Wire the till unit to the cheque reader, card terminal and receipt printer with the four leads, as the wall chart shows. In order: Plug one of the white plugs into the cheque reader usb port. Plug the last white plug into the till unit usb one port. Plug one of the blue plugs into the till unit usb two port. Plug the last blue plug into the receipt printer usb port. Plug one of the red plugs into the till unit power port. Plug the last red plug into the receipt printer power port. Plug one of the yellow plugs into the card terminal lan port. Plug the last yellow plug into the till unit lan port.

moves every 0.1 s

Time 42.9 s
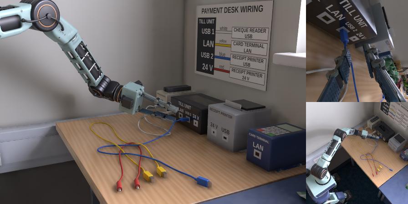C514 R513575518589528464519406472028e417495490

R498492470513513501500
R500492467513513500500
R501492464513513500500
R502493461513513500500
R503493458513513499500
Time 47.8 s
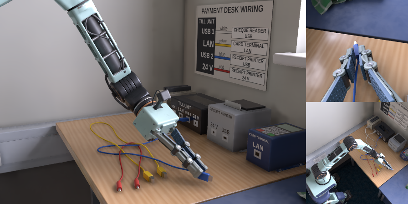C514 R524581427562558447440491420009e433469446

R499480509489489510500
R499482513488488509500
R498484515488488508500
R498487518487489508500
R498490519487489507500
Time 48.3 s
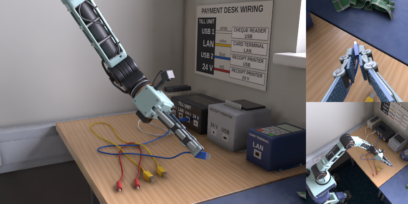C514 R523571434564557448462463415009e428464449

R499492522487489507500
R498493522487488506500
R498495524487488505500
R498495525487488505500
R499496526486489505500
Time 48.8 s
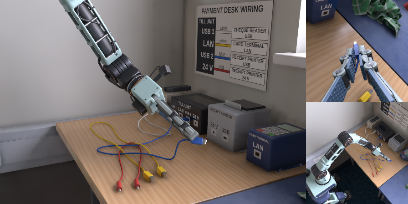C514 R521568446569551449486440421009e425464455

R499497527486488504500
R499499527486488503500
R499500526486488503500
R500501526486488502500
R501502526486487501500
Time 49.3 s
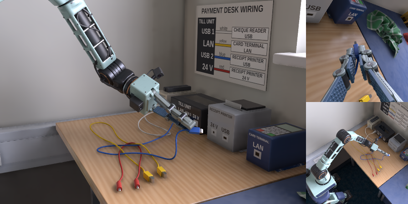C514 R521567461577542452506420440009e424468464

R502503525486487501500
R503503524486488501500
R504504523486488500500
R506505522486487499500
R507506520486487498500
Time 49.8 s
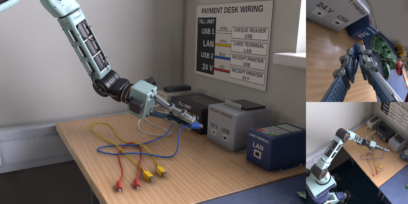C514 R523569474587531462518408466009e423475473

R508508519487487498500
R510510517487487498500e504518508
R512511515486487497500
R515512511487487496500
R514513510488488497500
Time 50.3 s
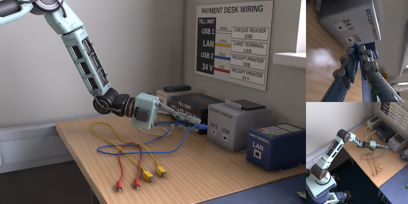C514 R529574483596518477517402496009e424486478

R509509506493492498500
hold
R500500500500500500500
hold
R500500500
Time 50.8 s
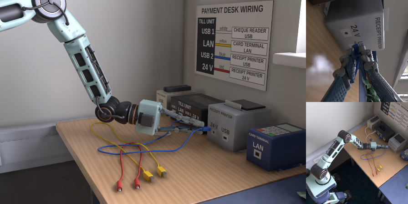C514 R531577484597515483516401503009e425490479

R501500499
R505504492
R510508484499499500500
R512509483
R510507487
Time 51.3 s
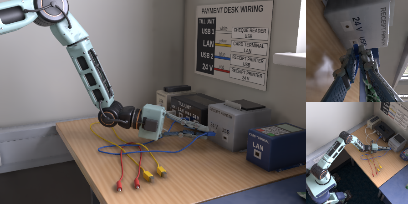C514 R535579479598515483516401504009e428492477

R508504493
R507503496
R508502498
R508501500
R506501501
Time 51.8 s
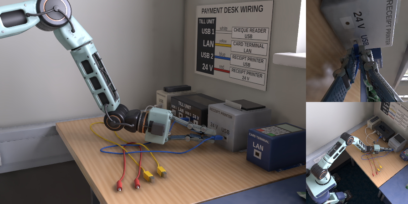C514 R539581477598515483515401504009e430495476

R505501501
R505501500
R505501500
hold
R504501501
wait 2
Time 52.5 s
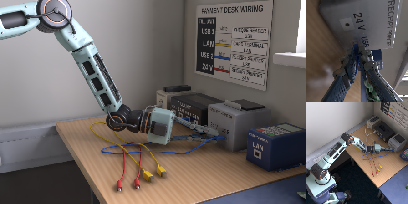C514 R541581477597514483515401504009e430496476

R504499501
R504497501
R505499502
R506502502
R507505502501498500500
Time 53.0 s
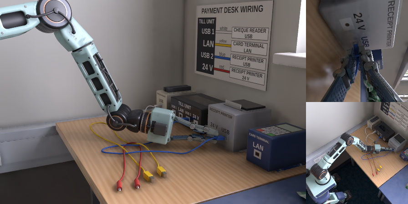C514 R541581477597514483515401504009e430496476

R507506502
R507506503
hold
R506505502500499501500
hold
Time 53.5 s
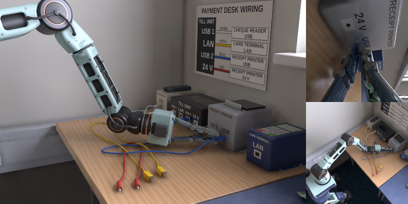C514 R541582477598513484514401503009e431498476

hold
R507505504499499503500
R508506506
R509507506500498504500
R510508505501496504500
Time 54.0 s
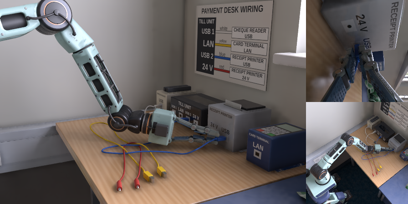C514 R542582478598515484516401504010e431498476

R510508504
R508509504499499502500
R509510505499500503500
R510511505500498504500
R511511505
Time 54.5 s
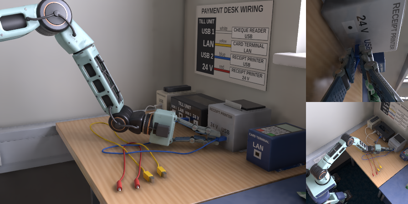C514 R543582478598515485516401504010e431498475

R511512505500498504500
hold
hold
R504505503500500502500
R499500500499501500517
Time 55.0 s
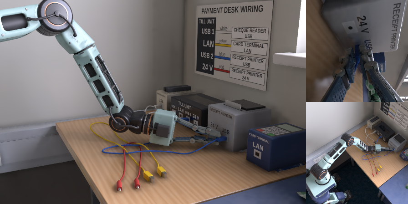C514 R543582478598515484516401504011e431498475

R498499500499501500500
hold
hold
R498499500501501501500
R493495501505507502500
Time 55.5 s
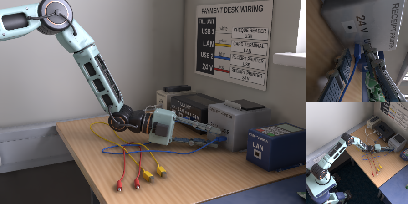C514 R542582478597516481516401502028e430497476

R487491502508513503500
R484490501510515504500
R483490498511516503500
R483491495511516503500
R484492494510516502500
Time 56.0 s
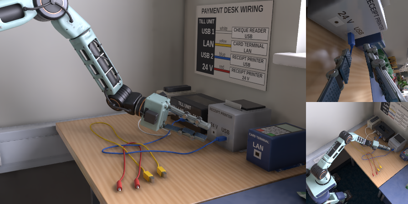C514 R533577477587527460520405478028e427489476

R484492491510516501500
R484493490511516501500
R484492488511516501500
R484492487511516500500
R484494485511516499500
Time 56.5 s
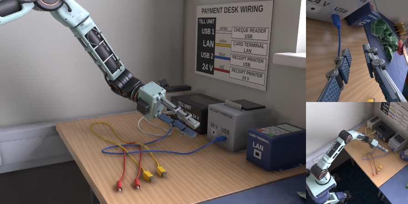C514 R524573471572539443511412454028e427483473

R484494483511516499500
R484494482510516498500
R483494482510516498500
R483495481510516497500
R484494480510516496500
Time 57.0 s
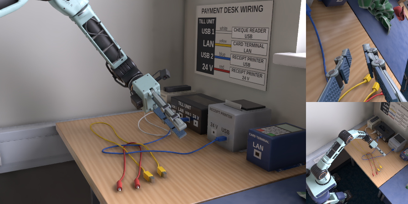C514 R514569461556548433490423437028e427476468

R484496480510516496500
R484495479510516496500
R484496479510516495500
R484496479509516495500
R484497479509515495500
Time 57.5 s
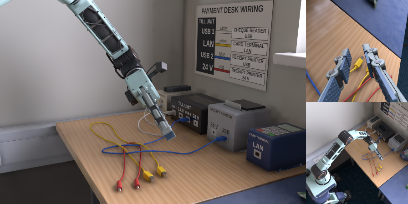C514 R506567450540557429464438430028e427469461

R484498479509516494500
R485498480508516493500
R486499480508516492500
R486500481507516492500
R486501481507516492500
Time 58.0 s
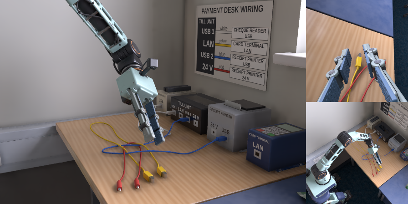C514 R498567439528563428439454436028e425463454

R488501484507515492500
R488502483506516492500
R489504485506516491500
R489505487505515491500
R490506488505515491500
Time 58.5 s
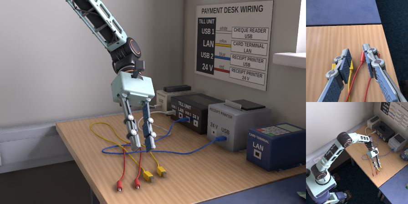C514 R491569430518568429414475454028e424460450

R492508489504516490500
R494510491504516490500
R495511494503515490500
R496513495503515489500
R498513497502514490500
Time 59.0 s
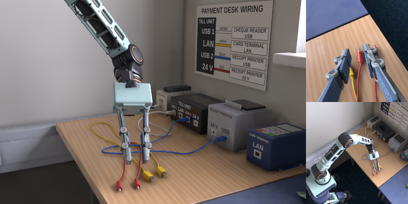C514 R489575426511570430402496481028e426462450

R500508499501509494500
R500503500
hold
hold
R499503499500493500500
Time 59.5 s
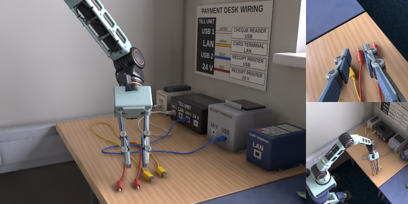C514 R489576426511570430401500485028e427464451

R498507498500487500500
R497510498501486500500
R498513499501487500500
R499515500500492500500
R499515500500497500500
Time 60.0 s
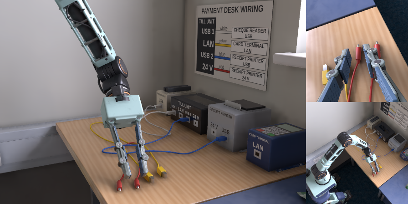C514 R488583425525571434406500465028e425462452

R500512500
R500509500500500500490
hold
R501502500
R501501500
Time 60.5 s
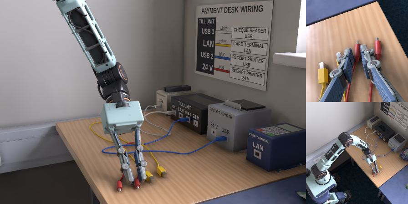C514 R488586426525570434406500465018e426464453

hold
hold
R501500500500500500483
hold
hold
hold
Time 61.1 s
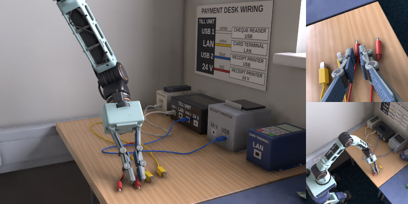C514 R488586426525570434406500465012e427464453

hold
hold
R500488502501493500500
R500476506501485500500
R499473512500482500500
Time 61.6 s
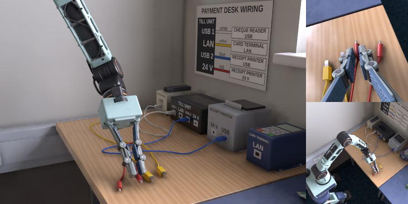C514 R488581427532571437411501455011e422458451

R501477518499482500500
R504481524499483501500
R505482529500483501500e481484502
R507485534500482500500
R507488538500481500500
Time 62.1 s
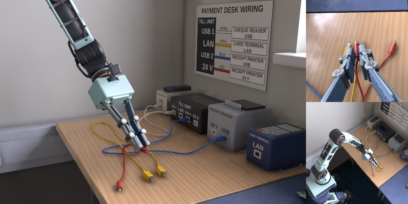C514 R490570441551571451431500428011e411449452

R509490541501481500500
R509491543501482500500
R510493545500482500500
R511494546500482500500
R513495546501482500500
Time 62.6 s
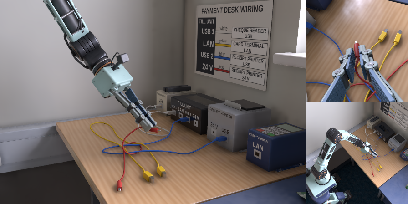C514 R495566464564571471460499409011e407447454

R513496548501481500500
R514497547500481500500
R515498546500481499500
R516499543501482499500
R516500542501482500500
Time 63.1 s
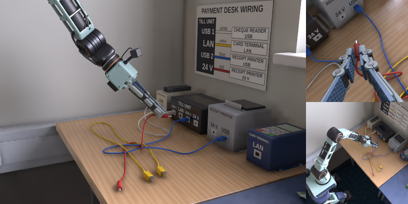C514 R503564490571571495493499400011e409449457

R518500538501481500500
R519502535501481500500
R520504531501481500500
R521505527501482500500
R523506521501482500500
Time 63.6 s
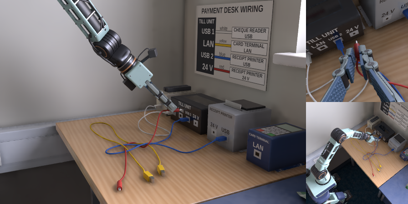C514 R513566508568571519528500404011e416455457

R522507515501483500500
R514504508501490500500
hold
R500499500500499500500
hold
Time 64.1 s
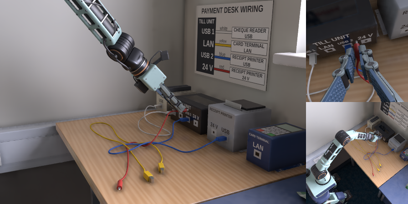C514 R519568513564571531543500410011e422459454

hold
hold
hold
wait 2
R504510496
R507520491
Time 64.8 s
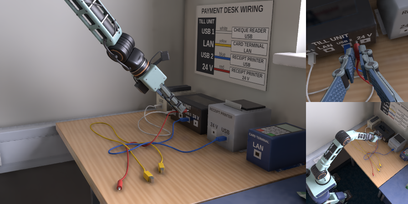C514 R519569512564571530543500410011e423460454

R509521492
R508515494501500499500
R506511497
R506508499
R506505501
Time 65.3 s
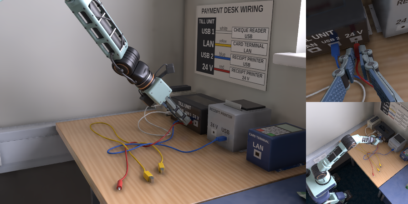C514 R524577509564570531543500410011e431467448

R506504502
R506502502
R504502502
R505501502
R506501502
